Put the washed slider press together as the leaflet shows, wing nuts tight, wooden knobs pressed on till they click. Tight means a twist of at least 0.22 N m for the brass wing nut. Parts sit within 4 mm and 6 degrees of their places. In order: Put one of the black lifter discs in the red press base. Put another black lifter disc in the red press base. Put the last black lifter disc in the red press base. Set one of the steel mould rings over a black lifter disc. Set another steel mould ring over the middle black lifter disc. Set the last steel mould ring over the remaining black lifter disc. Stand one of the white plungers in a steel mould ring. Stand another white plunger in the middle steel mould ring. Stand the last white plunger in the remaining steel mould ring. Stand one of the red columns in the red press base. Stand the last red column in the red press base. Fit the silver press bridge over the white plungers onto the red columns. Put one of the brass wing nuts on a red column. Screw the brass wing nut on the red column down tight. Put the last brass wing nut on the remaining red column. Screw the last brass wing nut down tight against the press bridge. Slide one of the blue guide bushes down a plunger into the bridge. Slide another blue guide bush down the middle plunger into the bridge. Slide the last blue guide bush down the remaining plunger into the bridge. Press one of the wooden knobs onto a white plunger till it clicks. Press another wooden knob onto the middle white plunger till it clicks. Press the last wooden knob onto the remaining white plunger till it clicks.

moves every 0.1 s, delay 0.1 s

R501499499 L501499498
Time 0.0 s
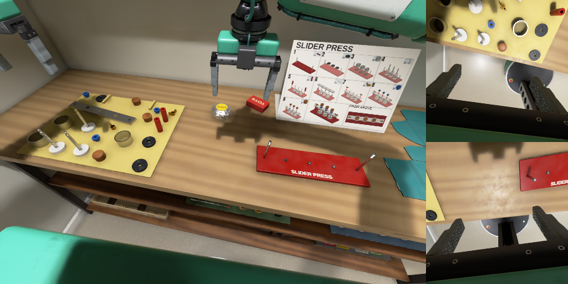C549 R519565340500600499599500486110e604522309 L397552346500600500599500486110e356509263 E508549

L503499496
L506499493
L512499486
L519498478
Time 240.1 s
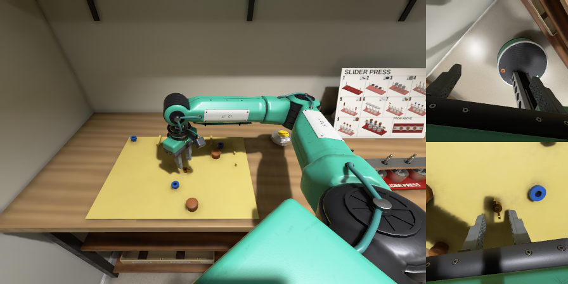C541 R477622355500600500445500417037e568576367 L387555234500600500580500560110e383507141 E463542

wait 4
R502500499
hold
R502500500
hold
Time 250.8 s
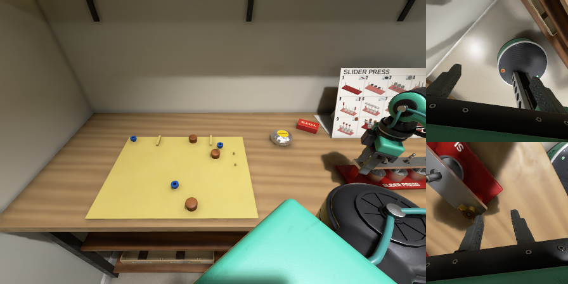C541 R617608340500600500454500411044e646555251 L386555235500600500580500560110e383507142 E463542

R506499514500496500500e502502514
R512500511500496500500e502504506
R516500505501495500500
R520500499501495500500
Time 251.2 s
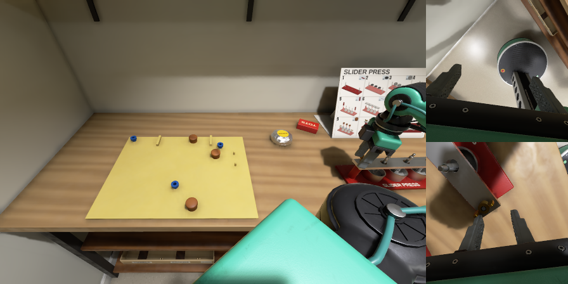C541 R620609345500600500460500408044e647556257 L386555235500600500580500560110e383507142 E463542

R520500493500496500500
R519499489500496499500
R513499485500496499500
R506499483500496500500e496502483
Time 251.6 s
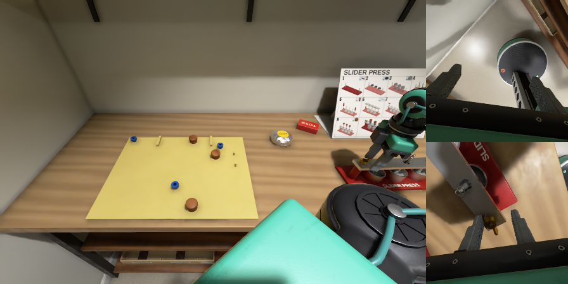C541 R628609342500600500467500406044e646556252 L386555235500600500580500560110e382507142 E463542

R498500484500496500500e497505484
R491499486500496500500
R486499490500496500500
R482500496499495500500
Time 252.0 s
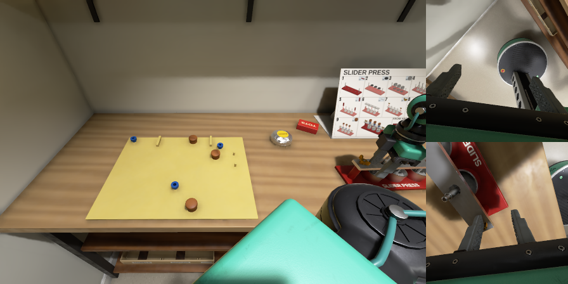C541 R626609336500600501473501404044e645557246 L386555235500600500580500560110e382507142 E463542

R481499502499495500500
R482499508500495500500
R487500512500496500500e504503516
R494500514500496500500
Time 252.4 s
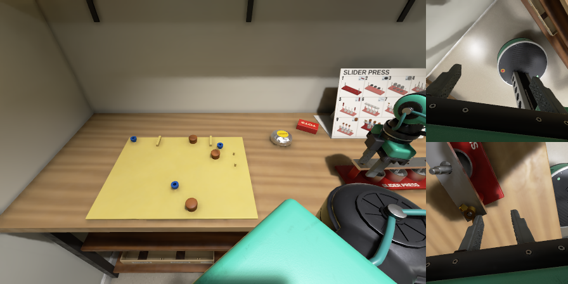C541 R619609338501600500480500402044e645556249 L386555235500600500580500560110e382507142 E463542

R502500515500495500500
R508499514500495500500
R515499510500496500500
R519499505501496500500
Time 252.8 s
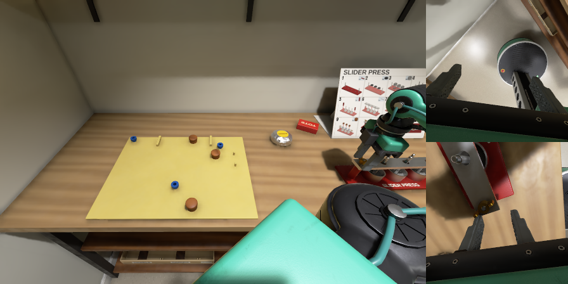C541 R621609344500600499486499401043e647556256 L386555235500600500580500560110e382507142 E463542

R521500498501496500500
R521500493500496500500e498503489
R516500488500496500500e498504486
R509499485500495500500e497502485
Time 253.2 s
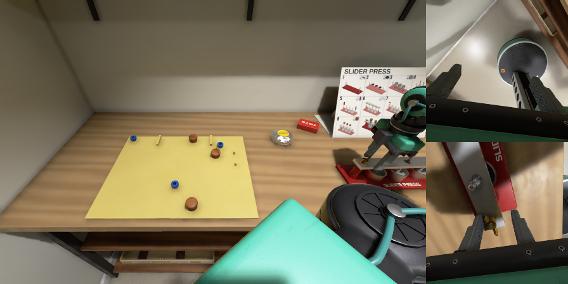C541 R629608343500600500493500400044e646555253 L386554235500600500580500560110e383506142 E463542

R502499484500495500500e497501483
R495500484500496500500
R488499487500496500500
R483500491500496500500
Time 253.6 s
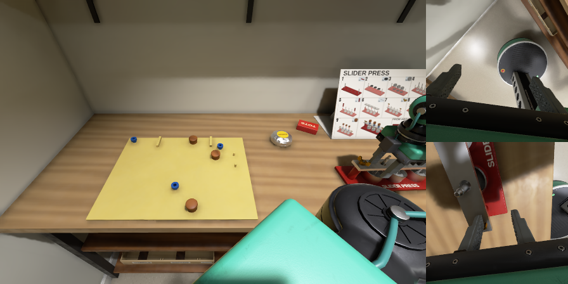C541 R629610337500600500499500400044e645559246 L386556235500600500580500561110e382507142 E463542

R482500498500496500500
R482500503500495500500
R484499508500495500500
R490499513500496500500
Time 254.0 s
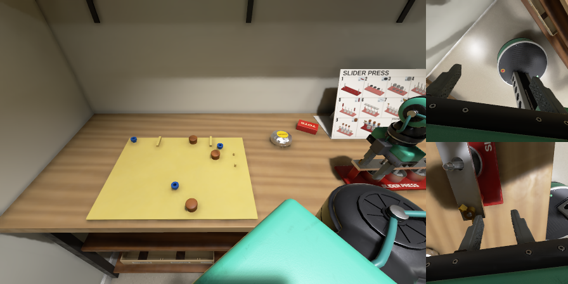C541 R622610336500600501506501400044e645558247 L386556235500600500580500560110e382508142 E463542

R498500515500495500500e503503519
R504500515500495500500
R511499513500496500500
R517499510500496500500
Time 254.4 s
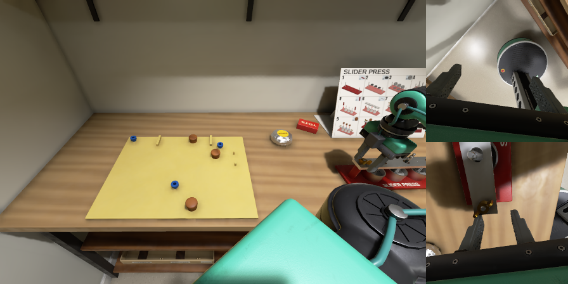C541 R621609343500600500513500401043e646557253 L386555235500600500580500560110e383507142 E463542

R520500504500495500500
R522500499500496500500
R519500493501496500500e498504490
R513499488501496500500e497504487
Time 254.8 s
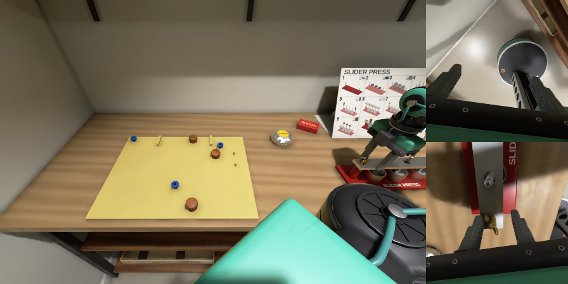C541 R630609344500600500519500402044e646557254 L386555235500600500580500560110e383507142 E463542

R506499485500496499500e497501486
R500499483500496499500
R493499484500496500500
R487500487499496500500
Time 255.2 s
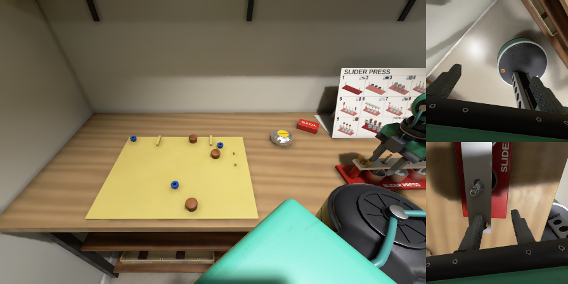C541 R631609338500600501526501403044e645558247 L386555235500600500580500560110e383507142 E463542

R482500493499495500500
R481500498500495500500
R483499504500495500500e502502509
R487499509500495500500e503502515
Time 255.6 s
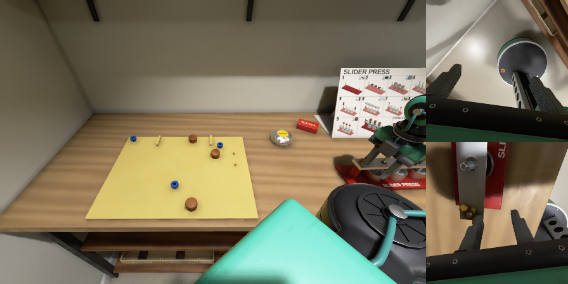C541 R625609336501600500532500405044e645557246 L386554235500600500580500560110e383507142 E463542

R493499514500496501500e504502515
R500500516500496501500e503500517
R507500516500495500500e503501514
R512499514501496500500
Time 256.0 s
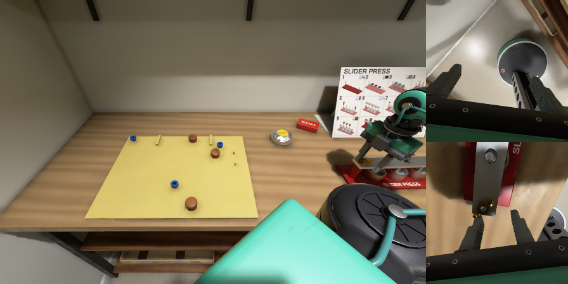C541 R623608342500600499539499408043e646556252 L386554235500600500580500560110e383506142 E463542

R509499509501498500500
hold
hold
hold
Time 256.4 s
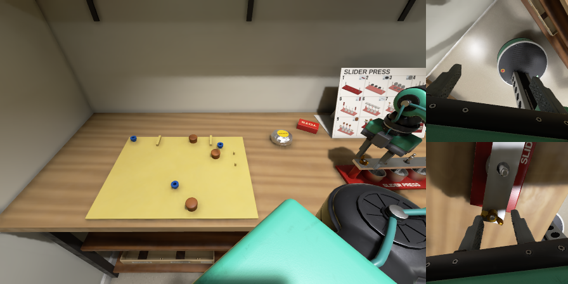C541 R626609345500600500541500409044e647558255 L386555235500600500580500560110e383507142 E463542

R499502503
R498505506
R498507504
R499506501
hold
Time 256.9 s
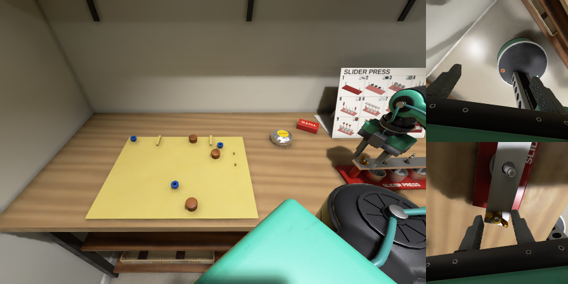C541 R625611346500600500541500409044e647558257 L386555235500600500580500560110e383507142 E463542

hold
R500499499500499500464
hold
hold
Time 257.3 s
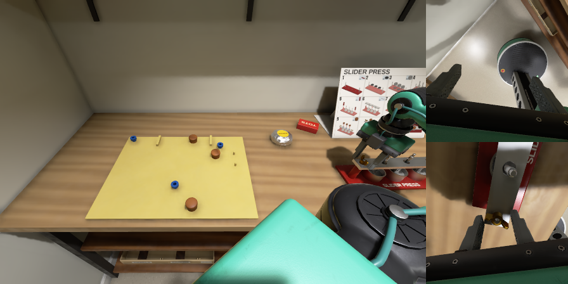C541 R625612347500600500542500409032e647558257 L386555235500600500580500560110e383507142 E463542

hold
R500499499500504500500
R500499499500519500500e500503501
R500499499500535501500
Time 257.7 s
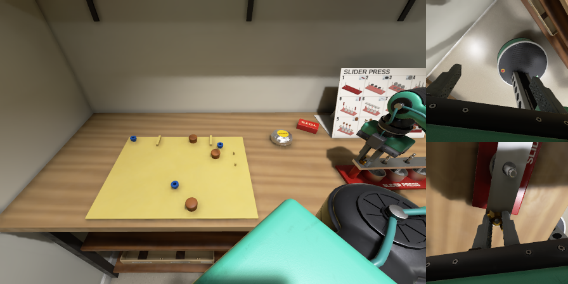C541 R625612347500600500540500408016e647558257 L386555235500600500580500560110e383507142 E463542

R500499499500543501500
R500499499500544500500e500497500
R500499499500544500500
R500499499501542500500e500501498
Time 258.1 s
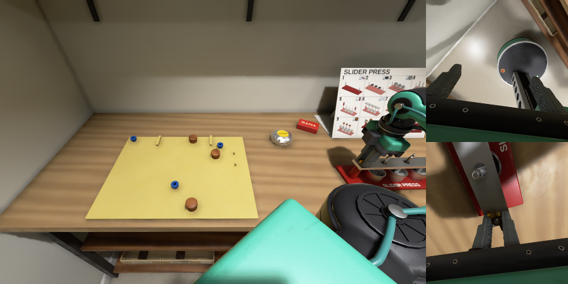C541 R625612347500600500482500402016e647557257 L386555235500600500580500560110e383507142 E463542

R500499499501527500500
hold
hold
hold
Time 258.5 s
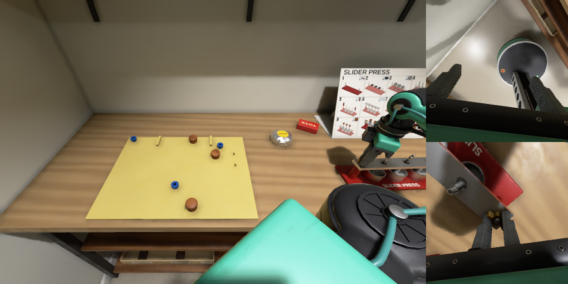C541 R625612347501600500446500416017e647558257 L386555235500600500580500560110e382507142 E463542

R500499499500502501513
hold
hold
hold
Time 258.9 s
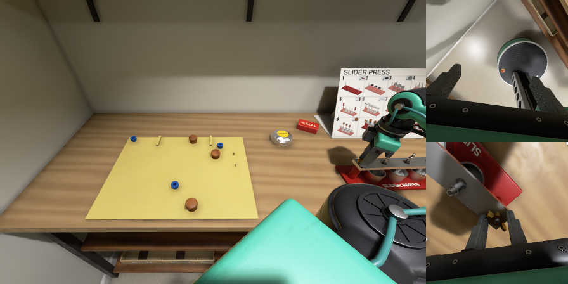C541 R625612347500600500445500416030e647558257 L386555235500600500580500560110e382507142 E463542

R499496500
R498490500
R493483502500497499500
R484478505500494500500
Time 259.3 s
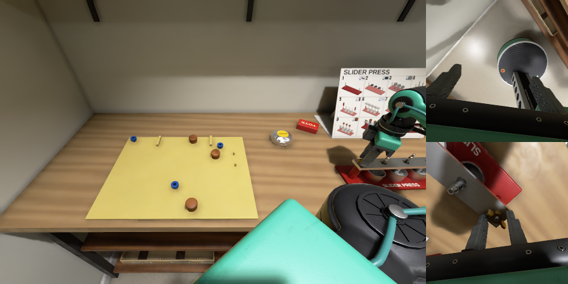C541 R625610347500600500445500417030e647557257 L386555235500600500580500560110e382507142 E463542

R474480508500489500503
R466488511500485500500e502499524
R464495512500482500509e502504527
R466498511500481500500
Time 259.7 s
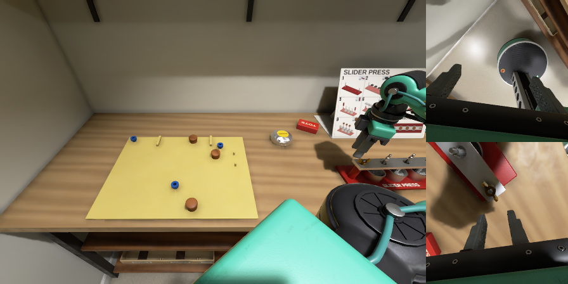C541 R614603350500600500459500409033e648555265 L386555235500600500580500560110e383507142 E463542

R469499510500481500505
R471499509500482500500
R472499509500482500500
R473499508500481500500e498503525
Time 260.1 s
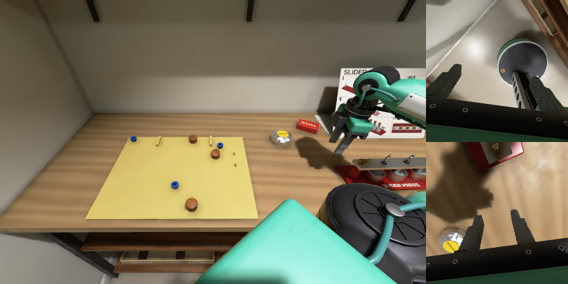C541 R600603355500600500486500401044e648556277 L386555235500600500580500560110e382507142 E463542

R474500508500481500500e498505524
R475499508500481501500e496503525
R476499507500481500503e496502524
R477500507501482500500e495502523
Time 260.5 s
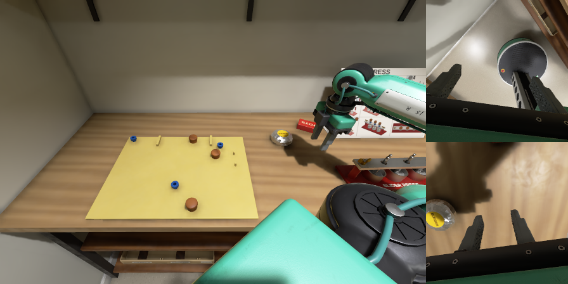C541 R589602359500600500516500401044e646556288 L386555235500600500580500560110e383507142 E463542

R477500507501482500500e493502525
R477500507500481500500
R477500507500481500503
R477501506500482500503
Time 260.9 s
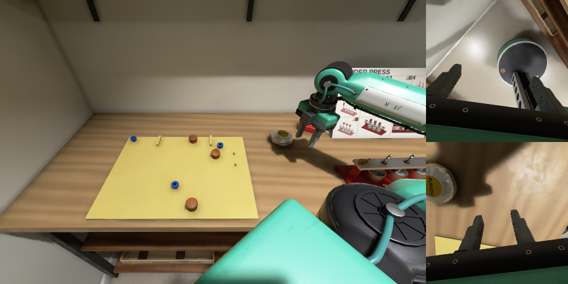C541 R579603363501600500543500410044e644557299 L386555235500600500580500560110e383507142 E463542

R478501506500482500500
R478501506500481501500
R478501507500481501500
R478501507500482500500
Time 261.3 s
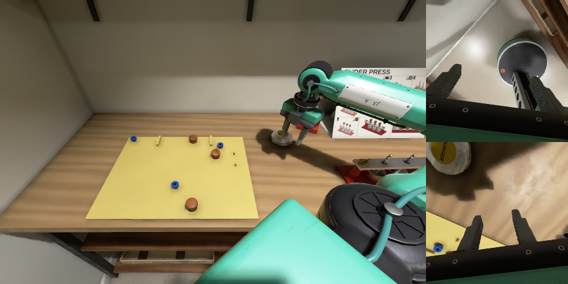C541 R569604366500600500567500426047e640558309 L386555235500600500580500560110e383507142 E463542

R478502506501482500500
R477503506501481500500
R477502507500481500500
R477502507500482500500
